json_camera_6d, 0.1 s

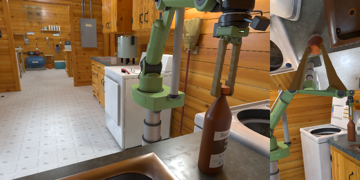R 232 0 466, -3 96 27, -91 8 -40, 31. Camera 361, 3 -96 -27
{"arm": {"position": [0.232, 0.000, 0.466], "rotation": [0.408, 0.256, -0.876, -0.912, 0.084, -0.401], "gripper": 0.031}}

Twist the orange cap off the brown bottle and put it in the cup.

{"arm": {"position": [0.232, 0.022, 0.469], "rotation": [0.626, 0.225, -0.747, -0.780, 0.146, -0.609], "gripper": 0.000}}
